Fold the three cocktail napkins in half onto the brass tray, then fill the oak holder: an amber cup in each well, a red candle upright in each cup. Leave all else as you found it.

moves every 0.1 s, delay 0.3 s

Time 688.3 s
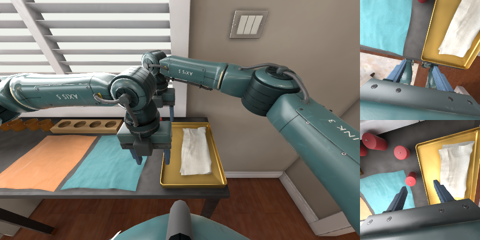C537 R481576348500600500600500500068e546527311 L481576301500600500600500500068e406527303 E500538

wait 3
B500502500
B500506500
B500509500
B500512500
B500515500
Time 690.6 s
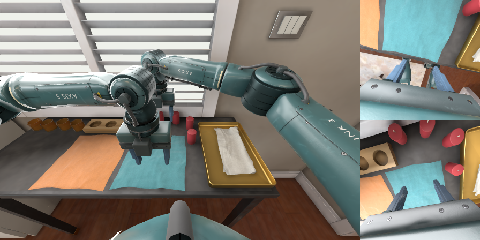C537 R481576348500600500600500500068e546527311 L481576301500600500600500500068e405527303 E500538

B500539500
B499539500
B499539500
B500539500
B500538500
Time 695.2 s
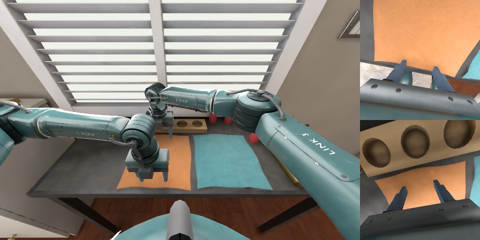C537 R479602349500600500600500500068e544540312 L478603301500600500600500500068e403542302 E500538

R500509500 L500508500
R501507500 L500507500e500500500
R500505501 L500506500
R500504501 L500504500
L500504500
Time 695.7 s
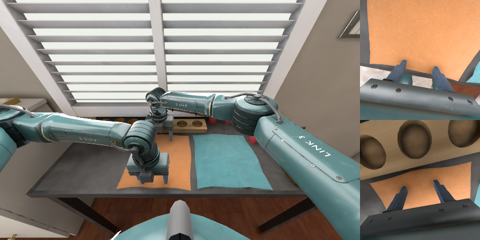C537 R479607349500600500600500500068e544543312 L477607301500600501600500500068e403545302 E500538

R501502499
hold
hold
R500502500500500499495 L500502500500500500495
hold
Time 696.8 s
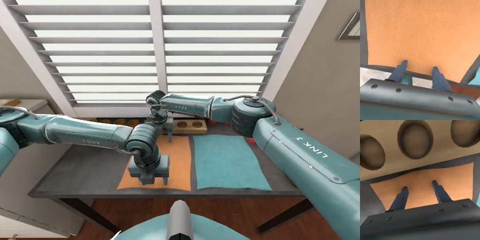C537 R479608349499600500600501500057e544544312 L477609301499600501600501500058e403545303 E500538

hold
R501502500500500500497 L500502500499500499496
hold
R501502499500500499497
R501502499500500499494 L501502500500500500494
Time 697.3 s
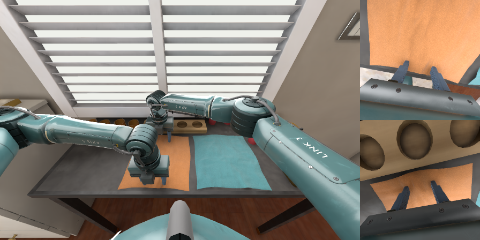C537 R479608349500600500600500500052e544544312 L477609301499600500600501500052e403545303 E500538

hold
hold
hold
R501502500499500500494 L500502500500500499494
hold
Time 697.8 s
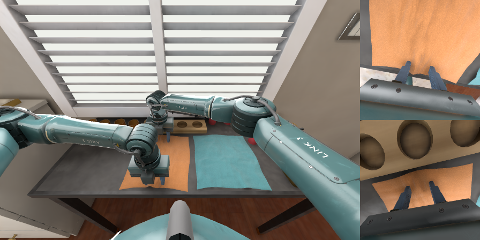C537 R479608349500600501600500500046e544544312 L477609301499600500600501500046e403545303 E500538

hold
R501502500500500499500
hold
hold
R501502500500500500494 L501502500500500500494
hold
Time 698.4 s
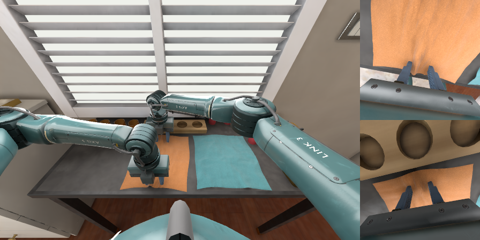C537 R479608349500600500600500500040e544544312 L477609301500600500600500500040e403546303 E500538

hold
hold
R500502500500500499494 L500502500500500499494
hold
hold
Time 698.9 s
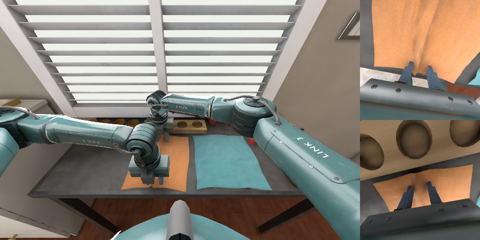C537 R479608349500600500600500500035e544544312 L478609301499600500600501500035e403546303 E500538

L500502501500500500497
hold
L501502500
hold
hold
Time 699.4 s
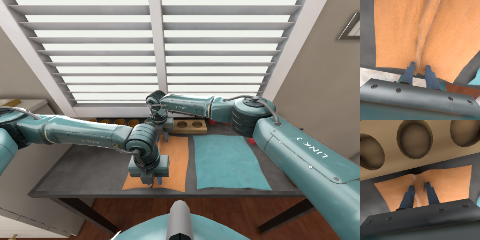C537 R479608349500600500600500500029e544544312 L477609302499600500600501500027e403546303 E500538

hold
L500502500500501500503
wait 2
L500502500500500499497
hold
L500502500500500500500
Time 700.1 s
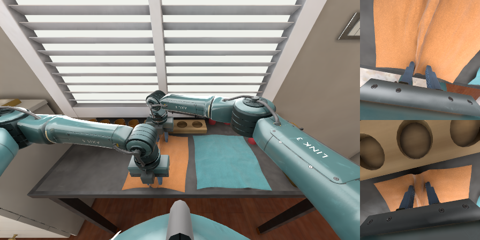C537 R479608349500600500600500500029e544544312 L477609301499600500600501499029e403545303 E500538

hold
hold
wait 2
L501502500500500500503
hold
hold
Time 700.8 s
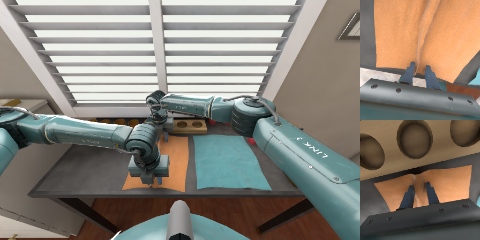C537 R479608349500600500600500500029e544544312 L477609301499600500600501499027e403546303 E500538

L500502500500500499497
hold
hold
hold
hold
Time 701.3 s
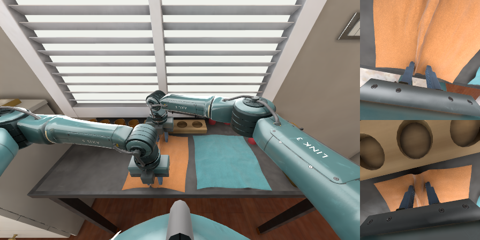C537 R479608349500600500600500500029e544544312 L477609302500600500600500499027e403546303 E500538

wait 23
R501502499500500500494 L500502500500500500496
hold
hold
hold
R501502500500500499494 L501502501500500499494
hold
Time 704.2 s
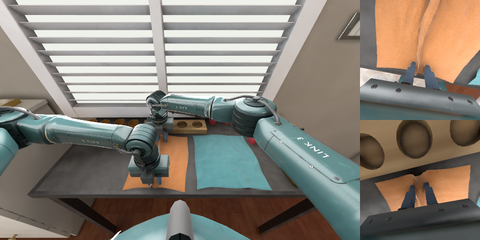C537 R479608349500600500600500500023e544544312 L477609302499600501600501499024e403546303 E500538

hold
R501502500499500500500 L501502500500500500500
R501502500499500500494 L501502500500500500493
hold
L501502500
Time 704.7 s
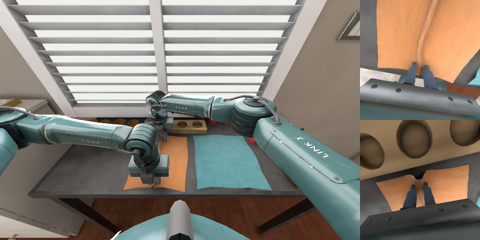C537 R479608349500600500600500500017e544544312 L477609302499600500600501500018e403546303 E500538

hold
R500502500500500500496 L501502500500500499496
hold
L500502500500500500497
hold
R501503500500500500497 L501502500500500500506
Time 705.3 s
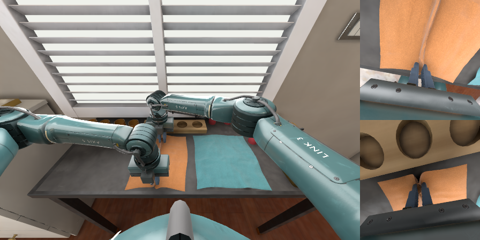C537 R479608348500600500600500500009e544544312 L477609302500600501600500500008e403546303 E500538

hold
hold
hold
R500501500 L500500500
hold
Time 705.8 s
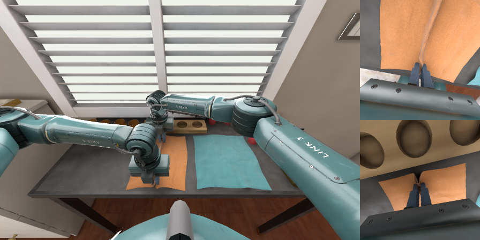C537 R479608348500600500600500500007e544544312 L478609302500600501600500500006e403546303 E500538

R500501501 L500501501500500500497
R500501501500500500505
R500500501
L500500500500500500506
hold
R500500500500500500495 L500501500500500500495
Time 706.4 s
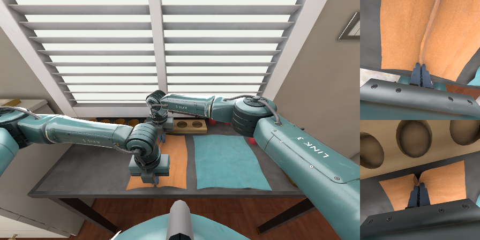C537 R479608348500600500600500500005e544544312 L478609302500600501600500500002e403546303 E500538

hold
L500500500
hold
hold
hold
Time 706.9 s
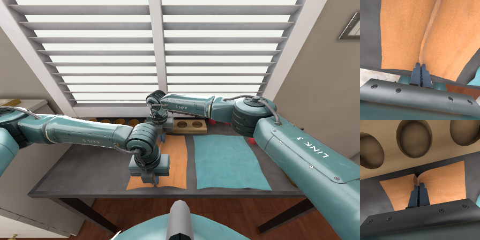C537 R479608348500600500600500500002e544544312 L478609302500600501600500500002e403546303 E500538

R500499500 L500499500
R500497500 L500497500
R500494500 L500494500
R500491500 L500491500
R500488501 L500488500
R500485501 L500485500
R500484500 L500484500
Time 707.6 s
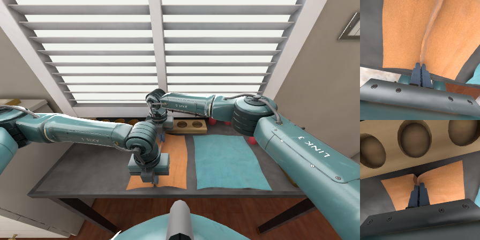C537 R479606348500600500600500500002e544542312 L478606302500600501600500500002e403544303 E500538

R500484500 L500484500
R500484500 L500485500
R500485500 L500486500
R500488500 L500488499
R500491500 L500491500
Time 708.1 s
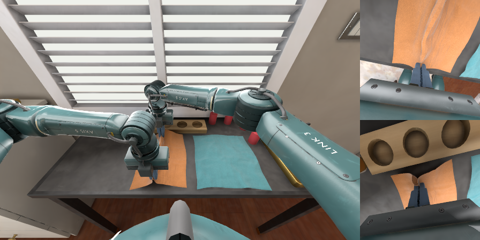C537 R479597348500600500600500500002e544538312 L478597302500600501600500500002e403540303 E500538

R500495500 L500494500
R500498500
hold
hold
R500495500 L500495501
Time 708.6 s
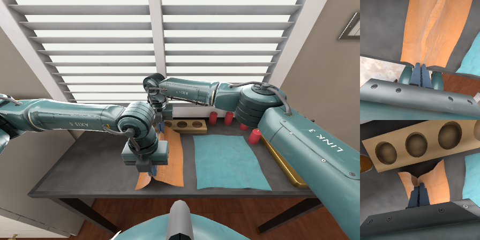C537 R479593349500600500600500500002e544536312 L478593302500600501600500500002e403538302 E500538

R501489500 L501488501
R501483501 L501483501
R501480501 L501481500
R500477501 L501478501
R500476501 L501476501
R501476501 L502476501
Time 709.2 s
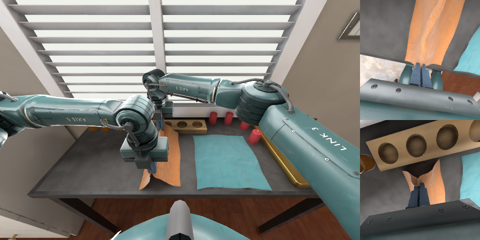C537 R479587349500600500600500500002e545533311 L478587302500600500600500500002e403535302 E500538

R502476501 L502476501e502485499
R502477502 L502477502e502486499
R502479502 L502479502e502487499
R502481502 L502481503
R503481504 L504481503
